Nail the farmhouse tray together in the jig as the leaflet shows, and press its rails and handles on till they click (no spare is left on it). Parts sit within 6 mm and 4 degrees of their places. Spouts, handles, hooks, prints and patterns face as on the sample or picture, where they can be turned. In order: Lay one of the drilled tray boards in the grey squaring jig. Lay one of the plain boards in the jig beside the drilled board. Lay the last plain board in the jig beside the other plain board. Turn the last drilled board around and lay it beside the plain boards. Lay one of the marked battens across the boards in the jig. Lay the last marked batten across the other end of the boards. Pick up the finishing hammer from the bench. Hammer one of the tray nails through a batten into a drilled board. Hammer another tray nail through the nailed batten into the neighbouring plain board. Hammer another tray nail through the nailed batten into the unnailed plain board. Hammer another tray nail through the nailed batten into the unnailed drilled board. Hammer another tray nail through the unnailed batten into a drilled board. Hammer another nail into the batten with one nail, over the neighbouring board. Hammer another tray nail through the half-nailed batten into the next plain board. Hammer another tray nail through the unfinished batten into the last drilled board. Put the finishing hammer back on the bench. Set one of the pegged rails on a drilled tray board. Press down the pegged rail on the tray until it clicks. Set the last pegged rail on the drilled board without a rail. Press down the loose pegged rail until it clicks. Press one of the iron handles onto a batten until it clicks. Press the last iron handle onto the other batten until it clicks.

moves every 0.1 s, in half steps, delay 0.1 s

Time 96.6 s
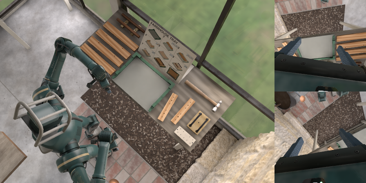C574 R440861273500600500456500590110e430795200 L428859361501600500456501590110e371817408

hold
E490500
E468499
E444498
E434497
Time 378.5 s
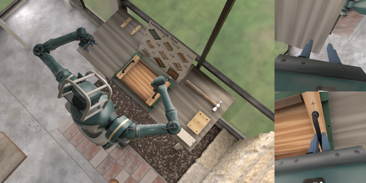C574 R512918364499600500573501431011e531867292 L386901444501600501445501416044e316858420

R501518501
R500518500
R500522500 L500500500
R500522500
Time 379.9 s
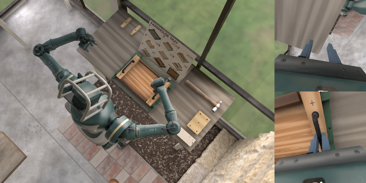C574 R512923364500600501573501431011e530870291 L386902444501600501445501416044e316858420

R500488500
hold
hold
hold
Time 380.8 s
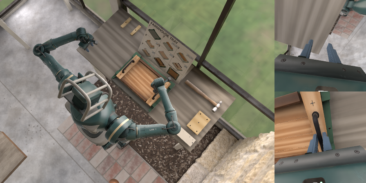C574 R512923364500600501573500432015e530870291 L386901444501600501445501416044e316858420

hold
hold
hold
R500472497
R504444493
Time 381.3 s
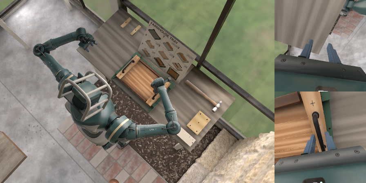C574 R512923364500600501573500432030e530870291 L386901444501600501445501416044e316858420

R521436475
R538444453
R552456435e501472431
R557468427
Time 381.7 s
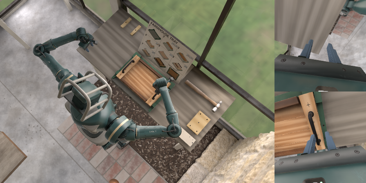C574 R516911359501600501573500432030e531864285 L386901444501600501445501416044e316858420

R559474425
R559474428
R549478441
R537484454
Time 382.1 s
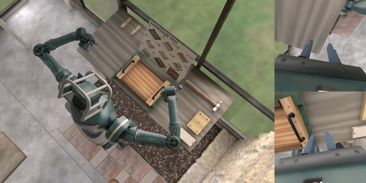C574 R528905345501600502573501432030e529861268 L386901444501600501445501416044e316858420

R521492475
hold
R500500500
hold
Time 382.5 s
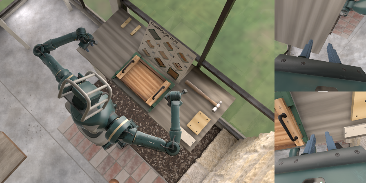C574 R534902336500600502573501432030e528860262 L386901444501600501445501416044e316858420

hold
hold
hold
hold
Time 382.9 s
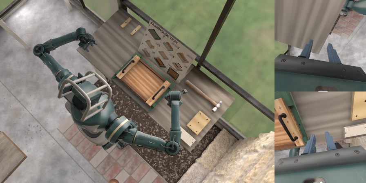C574 R534902336501600501573501432030e528860262 L386901444501600501445501416044e316858420

hold
hold
hold
hold
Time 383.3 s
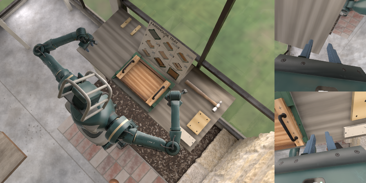C574 R534902337501600501573501432030e528860262 L386901444501600501445501416044e316858420

done
